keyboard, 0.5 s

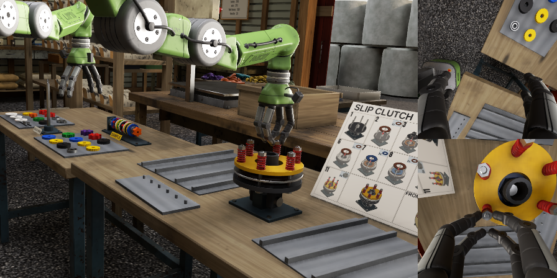R 185 261 1207, 0 100 -1, -82 -1 -58, 16, tips 19 -16 147, 18 16 147, -18 9 147, -18 -10 146. L -427 215 1585, 0 100 0, 46 -1 89, 126, tips 19 74 147, 18 -74 147, -18 -74 146, -18 74 147. Base. Camera 1250, 1 22 98, 100 -6 0

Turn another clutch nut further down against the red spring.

R> d10 w3 e34 x16 thumb 0 21 -10 index 0 -28 -14 middle 0 -27 -16 ring 0 26 -15
